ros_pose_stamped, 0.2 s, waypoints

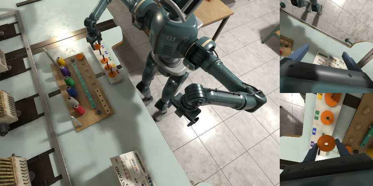R 302 -466 134, 1 0 -100, 97 26 1, 58. L 362 359 386, 0 0 -100, 0 100 0, 110. Base. Camera 673 399 1068, -33 -32 -89, -74 68 3
right_pose: {position: {x: 0.3022, y: -0.4656, z: 0.1338}, orientation: {x: 0.609, y: 0.793, z: 0.001, w: 0.004}}
right_gripper: {position: 0.0583}
left_pose: {position: {x: 0.3622, y: 0.3588, z: 0.3855}, orientation: {x: 0.000, y: -1.000, z: 0.001, w: 0.000}}
left_gripper: {position: 0.1100}
base: {forward: 0.0000, left: 0.0000, turn_left: 0.000}

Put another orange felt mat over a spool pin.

right_pose: {position: {x: 0.2892, y: -0.4633, z: 0.1278}, orientation: {x: 0.610, y: 0.793, z: 0.000, w: 0.002}}
right_gripper: {position: 0.0558}
left_pose: {position: {x: 0.3625, y: 0.3587, z: 0.3855}, orientation: {x: 0.000, y: -1.000, z: 0.001, w: 0.000}}
